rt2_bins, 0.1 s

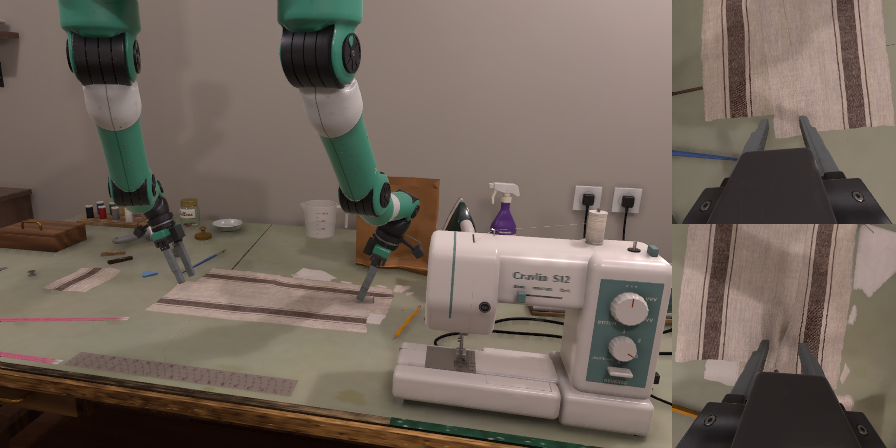R 391 -172 27, -4 37 -93, 99 10 0, 44. L 342 309 26, 4 -37 -93, -100 -10 0, 45. Base. Camera -778 -479 530, 92 30 -26, 31 -95 1

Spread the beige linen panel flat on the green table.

0 128 128 142 128 125 128 106 127 129 143 128 124 130 106 128 128 128
